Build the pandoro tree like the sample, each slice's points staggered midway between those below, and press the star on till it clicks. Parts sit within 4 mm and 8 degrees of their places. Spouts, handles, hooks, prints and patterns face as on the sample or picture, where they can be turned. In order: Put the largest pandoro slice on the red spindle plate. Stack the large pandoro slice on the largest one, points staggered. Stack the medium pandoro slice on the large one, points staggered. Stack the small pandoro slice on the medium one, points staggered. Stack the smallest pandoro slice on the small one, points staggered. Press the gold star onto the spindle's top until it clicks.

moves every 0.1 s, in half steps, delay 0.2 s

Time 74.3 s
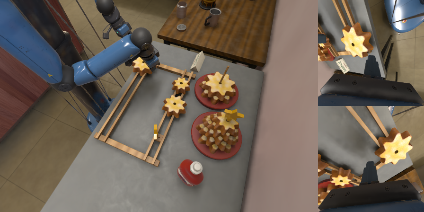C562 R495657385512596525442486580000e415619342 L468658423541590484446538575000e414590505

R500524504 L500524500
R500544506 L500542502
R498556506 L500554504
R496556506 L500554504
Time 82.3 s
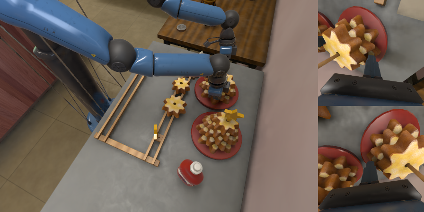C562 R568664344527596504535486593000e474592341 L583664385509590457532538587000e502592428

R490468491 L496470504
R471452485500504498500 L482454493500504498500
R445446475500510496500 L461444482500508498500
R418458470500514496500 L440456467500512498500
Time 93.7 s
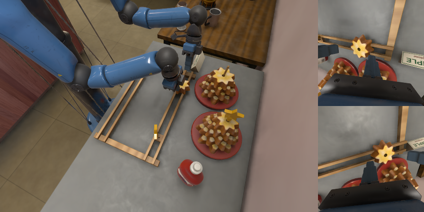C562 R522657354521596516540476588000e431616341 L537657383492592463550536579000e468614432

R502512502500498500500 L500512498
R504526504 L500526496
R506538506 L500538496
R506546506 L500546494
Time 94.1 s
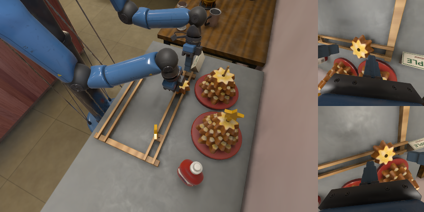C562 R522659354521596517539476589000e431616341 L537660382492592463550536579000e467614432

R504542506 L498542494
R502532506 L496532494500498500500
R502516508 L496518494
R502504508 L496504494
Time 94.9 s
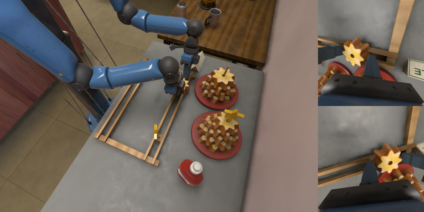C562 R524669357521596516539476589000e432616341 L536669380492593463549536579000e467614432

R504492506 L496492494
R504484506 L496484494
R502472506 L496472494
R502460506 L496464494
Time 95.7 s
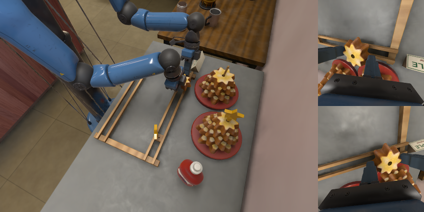C562 R524660357521597516540477589000e434616342 L536659379493593463549535580000e467614431

L498492492
hold
hold
hold
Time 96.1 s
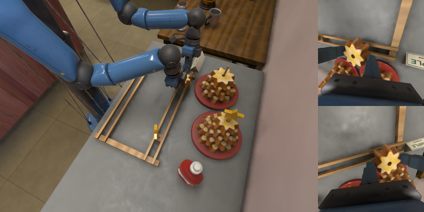C562 R524657358520597516540477589000e434616342 L536657379492593463549536579000e467614431

R510488505 L504490496
R522476503502498498500 L514478495
R538458502 L530460492498498500500
R550446499502496498500 L542448492
R558438499502494500500 L550440491498496502500
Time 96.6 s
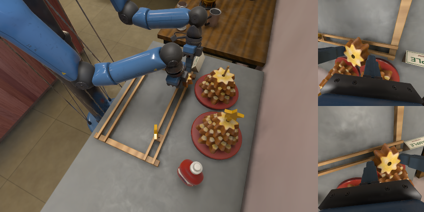C562 R527654357521597516539477589000e439614342 L538654379492593463549536580000e471613430

R560436499502496500500 L552436491
R562434499502496498500 L554436491498496500500
R562436499502494498500 L554438491500496500500
R564440501502494500500 L558442491500496500500
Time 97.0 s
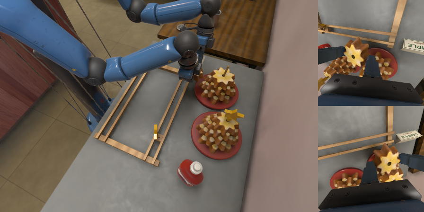C562 R541639356520596517536477590000e453608342 L551639378494593463546536581000e483607427

R568446499502496500500 L562446491498496500500
R576458498502494498500 L568458491498496502500
R582470498502494498500 L572472490498494502500
R578480498502494498500 L570484490498494500500
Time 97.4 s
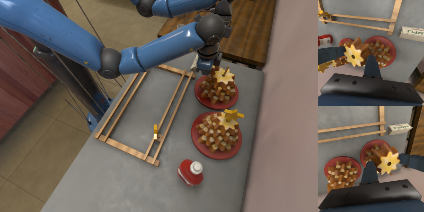C562 R554629355519597518533477591000e469597342 L563629377495593463544535583000e496597423

R566488499502494498500 L560490491498496498500
R546494502 L540494492
R526496503 L522496495498498500500
R510496503 L508496496
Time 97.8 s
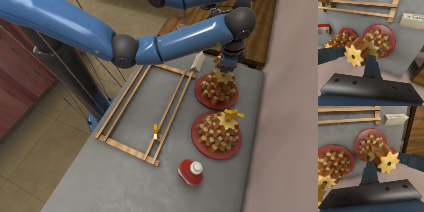C562 R569626354518597519529477593000e480585341 L578626376496593463540536584000e506587422

R504496504 L502496496
hold
hold
hold
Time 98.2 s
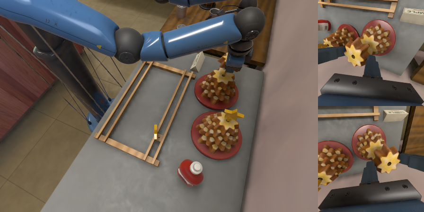C562 R571626354519596519529476593000e482583341 L580626376496593462540536585000e507585422

R500508504500498498500 L496510494498500498500
R498518504500498496500 L496520492498500496500
R498524504 L496524494
R500526504 L496524494
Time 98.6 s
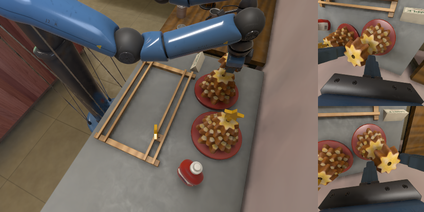C562 R571628353520596518528477593000e481584341 L580628376498593462540535585000e506587422

R500532504 L496534494
R500540504 L496544494
R502548506 L498550494
R500550504 L498550494
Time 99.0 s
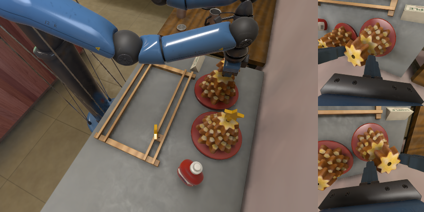C562 R571634353520596518528477593000e480586341 L580634376498593462540535585000e505588422

R500538504 L496538494
R498522504 L496522496
R496506494 L500508506
R493496486 L505498514
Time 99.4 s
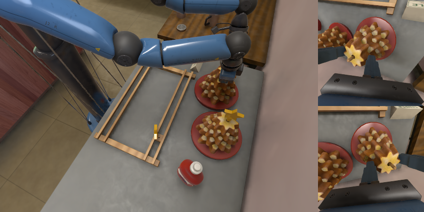C562 R571644353520596518528477593000e479586341 L580644376498593462540535585000e505588422

R493484484 L505484516
R491472488500502500500 L503468510
R477462479498512500500 L503456510
R456462464496524500536 L501454514
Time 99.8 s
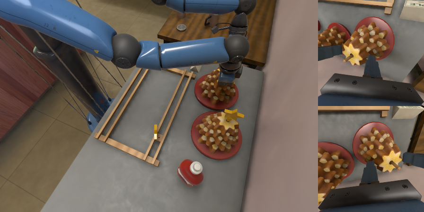C562 R570641350521596518528476593000e478588340 L581641378498592462540536584000e505588423

R442482457494530500500 L499470512
R436504455492534500500 L499490510
R434514453492536500500 L499498510
R434514453492538500500 L499500510
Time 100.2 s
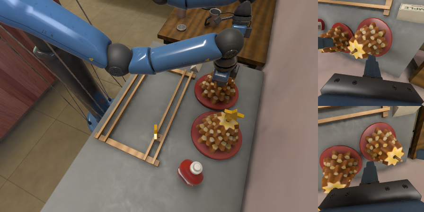C562 R560636343524597511545479587003e467599338 L581635381498592462540536584000e506588425

R434514455492538502500 L499500510
R434516455494536504500 L501500510
R434514455494536504500 L501498510
R434514455492536504500 L498498508
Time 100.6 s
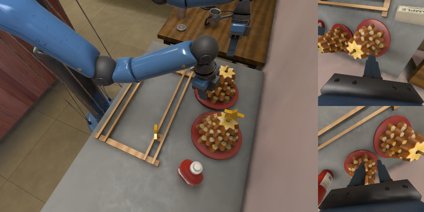C562 R546640333524597499568484572036e454608337 L581635383498592462540536584000e505589426

R434514455492536504500 L498500508
R434514455494536504500 L499500510
R434514457494536504500 L499500510
R432514457494536506500 L499500510
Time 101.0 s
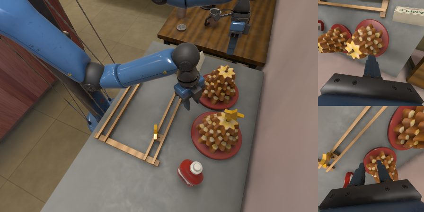C562 R531643323520597488586489551036e443613336 L581635385498592462540536584000e505589427

R432512457494534506500 L499500510
R432512455494536506500 L499498510
R432514457494536506500 L500498508
R434514459496536506500 L500500508
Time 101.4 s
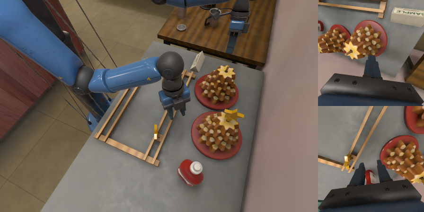C562 R516646313511597479596494526036e433616336 L581635387498592462540536584000e504590428

R440512465496532506500 L498500508
R450508468496526506500 L498500508
R465506480498518504500
R481504489498510502500 L500500502
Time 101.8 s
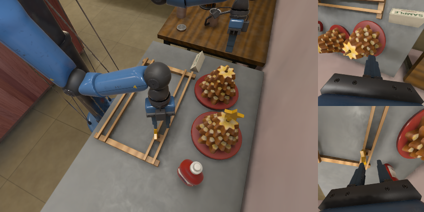C562 R502649304501597475600499500036e427617335 L580635389498592462540536584000e504590429

R492502494
R496500498500502500500
hold
hold
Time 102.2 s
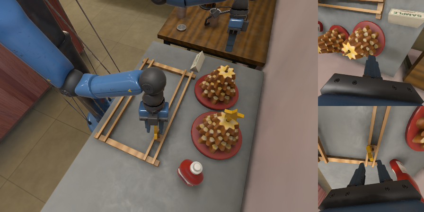C562 R498649302498597474600500493036e425618335 L581635389498592462540536584000e504590429

R500508504500496500500
R500518506500494500500
R498532506500494500500
R500544506500494500500
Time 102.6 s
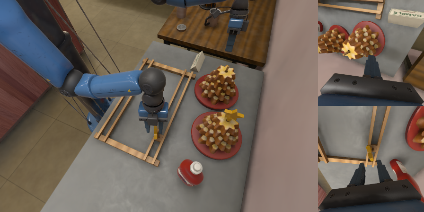C562 R498651302498597474600500495036e424618336 L581635389498592462540536584000e504590429

R500548504
R498544502500498500500
R498532500
R500520500
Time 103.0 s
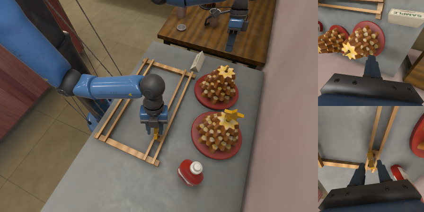C562 R498660303499597474600501498036e422618336 L581635389498592462540536584000e504590429

R500510500
hold
hold
R500498500500500500464
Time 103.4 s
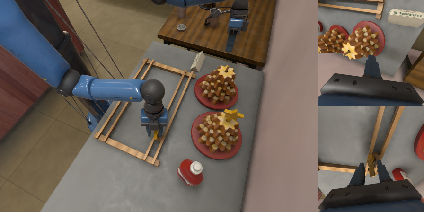C562 R498664303499597474600500498036e421618337 L581635389498592462540536584000e504590429

hold
hold
hold
hold
hold
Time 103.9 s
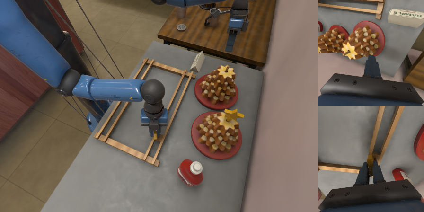C562 R498664303499597474600500498012e421618337 L581635389498592462540536584000e504590429

hold
R500490500
R500478500
R498464500
R498458500
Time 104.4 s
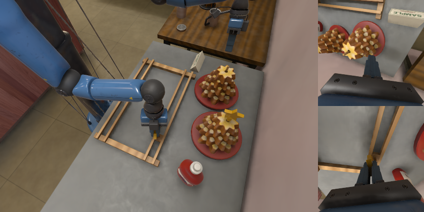C562 R498662303499597474600500498012e422618336 L581635389498592462540536584000e504590429

R500466500
R500478500
R500488500
hold
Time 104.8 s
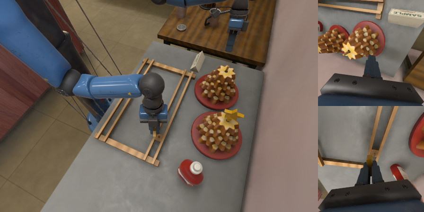C562 R498655303499597474600500498012e423618336 L581635389498592462540536584000e504590429

hold
hold
R510494509500496500500
R523490519500490500500 L500498502
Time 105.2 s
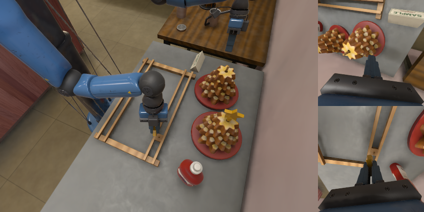C562 R498654303499597474600500498012e423618336 L581635389498592462540536584000e504590429

R542482532500480500500 L502498502
R560474545500472500500 L504500500
R573470556500468500500
R577468560502466500500 L504500500
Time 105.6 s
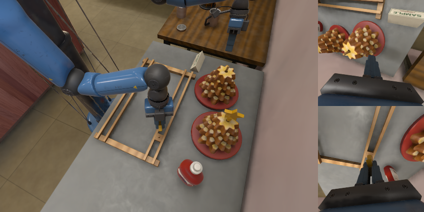C562 R507650310503597474599501512012e430617336 L581634389498592462540536584000e505590429

R577466560502466500500
R577466558500466498500 L504498500
R577466560500464498500
R575466560502464500500 L502498500
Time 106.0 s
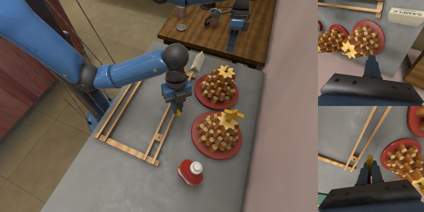C562 R524643323509597476593501538012e443613339 L582635389498592462540536584000e505589429

R577466560502466500500 L504500500
R577466560500466498500 L504500498
R577466560500464498500 L504500498
R575466560500464500500
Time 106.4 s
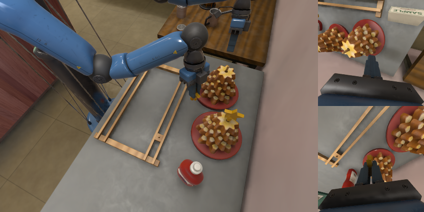C562 R544635339516597480577501564012e457605343 L583635389498592462540536584000e506588428

R575466560500466500500 L502498500
R575466560502466500500 L502498500
R575466560502466498500 L504500500
R575466560500466498500
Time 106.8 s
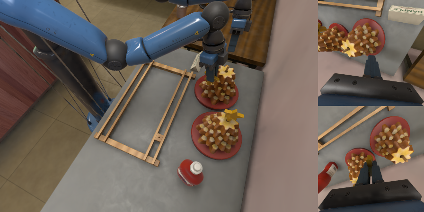C562 R559629351520597484560501580012e471594349 L583634389498592462540536584000e507588428

R565470553500470498500 L502498500
R552474541502476498500 L502498500
R535484528502484500500
R521490515500490500500
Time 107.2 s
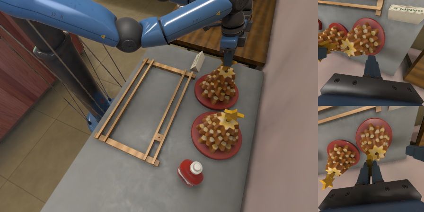C562 R574622363524597490538500592012e482581354 L584635389498592462540536584000e507587428

R508494506
R502496502500498498500
R500500500
hold
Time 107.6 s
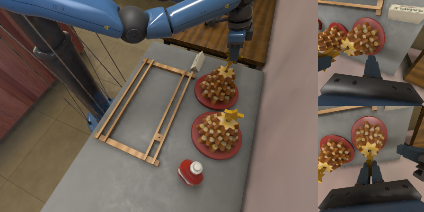C562 R576621365524597491535500594012e484577355 L584635389498592462540536584000e507587428

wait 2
R500502500
R500506500
R500514500
R498524500
